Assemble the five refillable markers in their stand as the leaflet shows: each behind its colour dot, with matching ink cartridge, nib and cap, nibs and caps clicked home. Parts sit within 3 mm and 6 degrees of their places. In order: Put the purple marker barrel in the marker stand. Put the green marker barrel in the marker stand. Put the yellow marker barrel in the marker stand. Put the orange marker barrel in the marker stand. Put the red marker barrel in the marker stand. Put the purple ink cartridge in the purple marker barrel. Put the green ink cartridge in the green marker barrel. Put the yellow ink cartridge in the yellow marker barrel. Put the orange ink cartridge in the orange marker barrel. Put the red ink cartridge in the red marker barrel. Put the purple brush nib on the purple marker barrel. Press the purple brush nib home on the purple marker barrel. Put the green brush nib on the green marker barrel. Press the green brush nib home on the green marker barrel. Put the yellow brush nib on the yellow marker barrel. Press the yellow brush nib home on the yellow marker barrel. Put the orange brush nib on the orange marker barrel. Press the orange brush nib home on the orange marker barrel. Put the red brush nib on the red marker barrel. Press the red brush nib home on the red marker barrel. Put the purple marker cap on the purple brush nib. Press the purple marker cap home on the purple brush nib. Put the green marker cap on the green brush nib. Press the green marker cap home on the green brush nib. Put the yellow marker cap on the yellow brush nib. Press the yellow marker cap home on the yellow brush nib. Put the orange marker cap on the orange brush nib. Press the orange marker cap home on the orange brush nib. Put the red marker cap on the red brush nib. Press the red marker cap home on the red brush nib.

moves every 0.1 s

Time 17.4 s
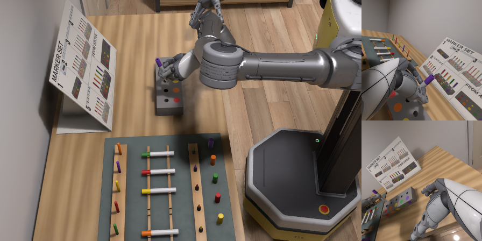C552 R523754568491543410411538527104t509490633i525612635m506613635r489613631e618717661 L482753504425555537540493591001t518462622i519436624m507452570r489455562e526683434

L503505555505505516500e494503567
L503505555505505517500e501494576
L504506553504505516500e508493579
L503507548503505515500e514497576
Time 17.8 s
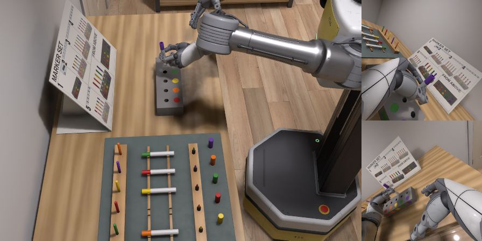C552 R524754568491542410411538527104t509490633i525612635m506613635r489613631e618717661 L482755527418534546548498588001t518462622i519436624m507452570r489455562e525683464

L502510534502503511500e514502559
L501513519502502506500e512504542
L500509507
hold
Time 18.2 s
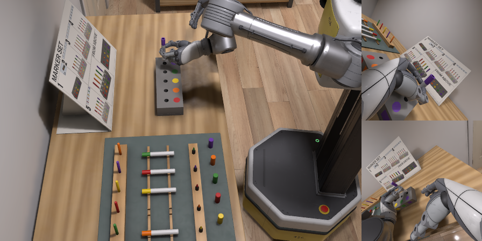C552 R523754568491542410411538527104t509490633i525612635m506613635r489613631e618717661 L482759536417526549551500586001t518462622i519436624m507452570r489455562e529683482

L501499498500499500500
hold
hold
hold
hold
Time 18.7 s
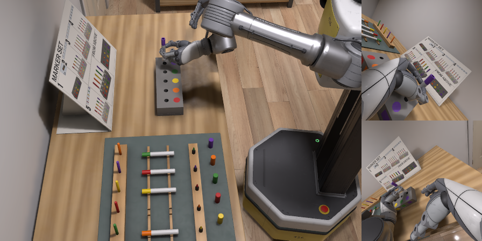C552 R524754568491542410411538527104t509490633i525612635m506613635r489613631e618717661 L482759536416526548550500587001t518462622i519436624m507452570r489455562e529683483

L500499497
L500500497
hold
hold
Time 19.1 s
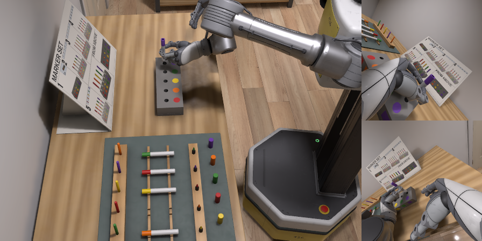C552 R524754568491542410411538527104t509490633i525612635m506613635r489613631e618717661 L482759535416526548550500587001t518462622i519436624m507452570r489455562e529684482

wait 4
L502501497
L504504495501500499500
L503506496
L502506498
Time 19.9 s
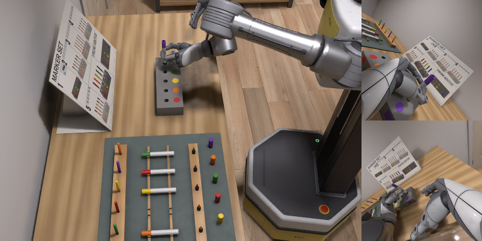C552 R524754568491542410411538527104t509490633i525612635m506613635r489613631e618717661 L483761534417526548550499587001t518462622i519436624m507452570r489455562e529685482

L501510499
L501514499
L501518499
L501518498
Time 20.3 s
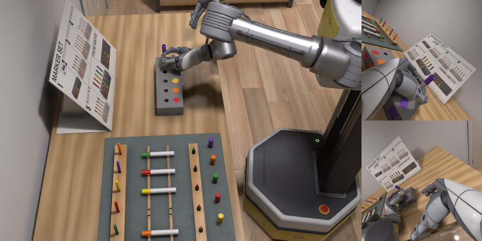C552 R524754568491543410411538527104t509490633i525612635m506613635r489613631e618717661 L483767534417526548550499587001t518462622i519436624m507452570r489455562e529690483

L501512498
hold
hold
hold
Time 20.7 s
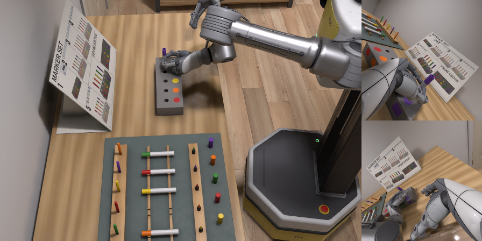C552 R524754568491543410411538527104t509490633i525612635m506613635r489613631e618717661 L483770534417527548550499587001t518462622i519436624m507452570r489455562e529692484

L501502499
L501504499t500496499i501503499
L501505499t500499500i500501500
L501505499t500501500i499500500
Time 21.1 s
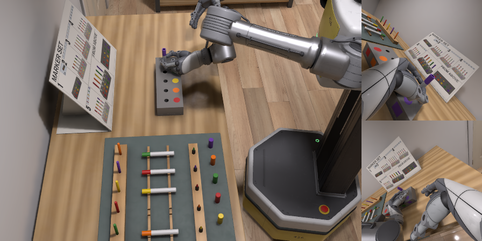C552 R524754568491542410411538527104t509490633i525612635m506613635r489613631e618717661 L483770534417527548550500587002t518462622i519435624m507452570r488455561e529692484

Li500500499
Lt500501500i500499500
Lt500501500i500499500
Lt500503500i500497500
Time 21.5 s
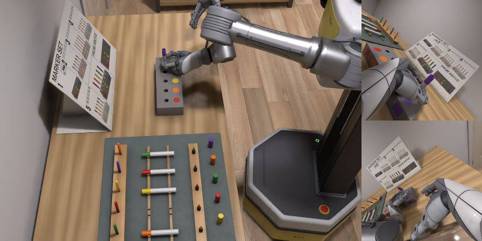C552 R524754568491542410411538527104t509490633i525612635m506613635r489613631e618717661 L483770534417528548550500587004t517464622i518434624m507452570r488455561e529692484

Lt499507500i499494500m500501503r501500502
L502504498m500501506r501501508
L508502495m500500507r501501508
L515498489m500500506r501500508
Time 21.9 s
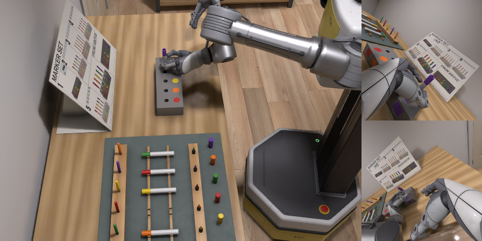C552 R524754569491542410411538527104t509490633i525612635m506613635r489613631e618717661 L484770534417528548550500587013t516470622i518428624m507453576r489457566e529692484

L521493478502500498500r501500506e499488494
L522488470501498495500m500500502r501499507e501473493
L513484463498496490500r500499506e500465483
L501484461496495485500m500500501r500499500
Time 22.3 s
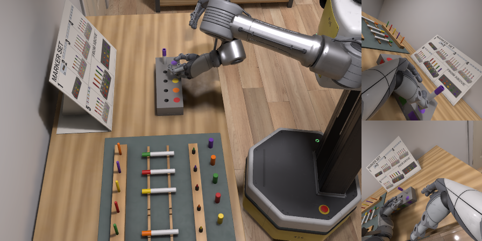C552 R524754568491542410411538527104t509490633i525612635m506613635r489613631e618717661 L491767523418535546548497588014t516471622i518428624m507453579r490456575e529682479

L493485459495494482500r499500497
L491485458495494481500e496472444
L491485458495494481500r500501498
L490485458495494481500
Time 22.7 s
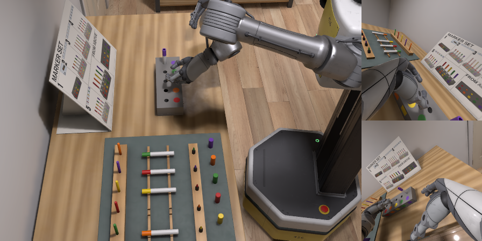C552 R523754568491542410411538527104t509490633i525612635m506613635r489613631e618717661 L488762506427557536539491592014t516471622i518428624m507453580r489457572e528670458

L491486459496495481500
L491486460496495481500
L490486460495494481500
L489486460495494481500
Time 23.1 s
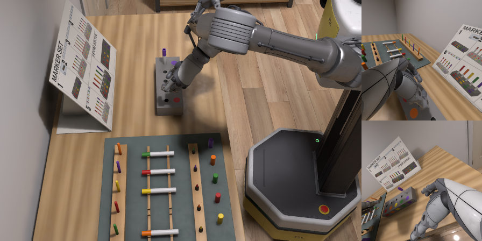C552 R524754568491542410411538527104t509490633i525612635m506613635r489613631e618717661 L485758489442577527528488595014t516471622i518428624m507453580r489457571e532661439

L490488460495495481500
L491491459495495481500
L491494459495495482500
L491497459495494482500e504504480
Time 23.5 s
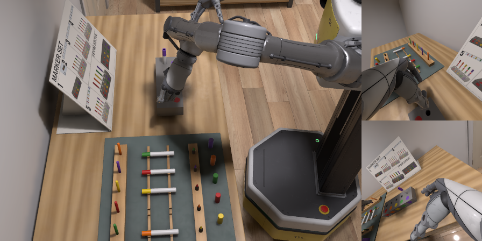C552 R524754568491542410411538527104t509490633i525612635m506613635r489613631e618717661 L482754472464591518518488598014t516471622i518428624m507453580r489457571e536659425

L492501460495494482500e502506485
L493504461495494481500
L494508461495495481500
L494512460495495482500
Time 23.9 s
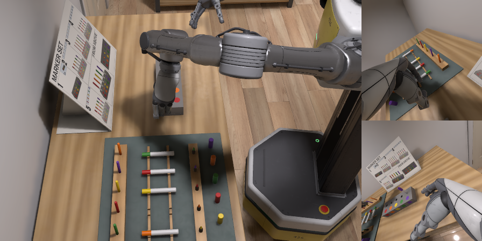C552 R524754568491543410411538527104t509490633i525612635m506613635r489613631e618717661 L480756456489599510507491599014t516471622i518428624m507453580r489457571e536663419

L495515460495495482500
L496517461495494482500
L496522462495494482500
L496526465495495484500
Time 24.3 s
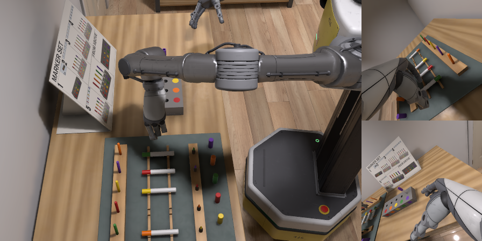C552 R524754568491543410411538527104t509490633i525612635m506613635r489613631e618717661 L479764440515599504497497600014t516471622i518428624m507453580r489457571e533672418

L498526475497497489500
L499522486498498494500
L501513494
hold
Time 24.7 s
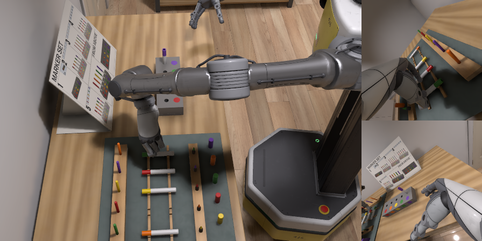C552 R523754568491543410411538527104t509490633i525612635m506613635r489613631e618717661 L479773432526596501493500600014t516471622i518428624m507453580r489457571e530681420

hold
hold
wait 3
L501499500
hold
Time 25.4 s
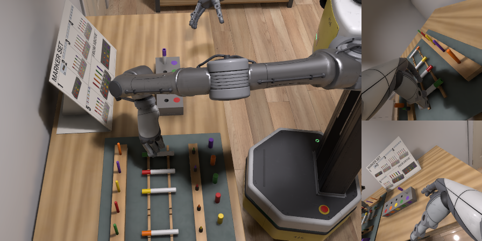C552 R524754568491543410411538527104t509490633i525612635m506613635r489613631e618717661 L479773432526597501493501600014t516471622i518428624m507453580r489457571e530681420

hold
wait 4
L501504500
L502510500
L502517499501501500500
